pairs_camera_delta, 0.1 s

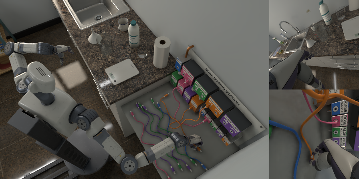R 415 384 1327, 47 77 43, 72 -62 32, 5, tips 15 32 125, 16 60 126, 7 43 74, -10 40 66, -22 39 59. L -480 -225 1425, 4 50 87, -47 78 -42, 96, tips 15 12 123, 21 -106 124, 4 -106 125, -13 -107 122, -28 -104 102. Base. Camera 1375, -4 -50 -87

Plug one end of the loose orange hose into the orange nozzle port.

R: position x=+0 y=+0 z=+0 grip=-5 thumb thumb_x=+0 thumb_y=+7 thumb_z=-2 index index_x=+1 index_y=-8 index_z=-3 middle middle_x=+0 middle_y=+0 middle_z=-1 ring ring_x=+0 ring_y=-1 ring_z=-1 little little_x=+0 little_y=+0 little_z=-1 | L: position x=+0 y=+0 z=+0
